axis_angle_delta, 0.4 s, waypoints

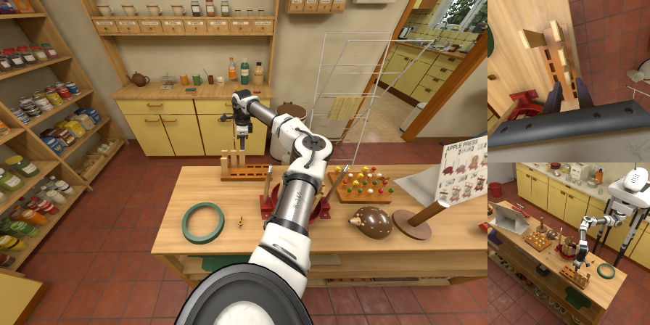R 877 6 181, 1 0 -100, 100 2 1, 27. Base. Head 0 44. Camera 252 0 666, 72 0 -69, 0 -100 0

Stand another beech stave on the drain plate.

position: -0.2 0.1 -4.5
base: 0.0 0.0 0.0
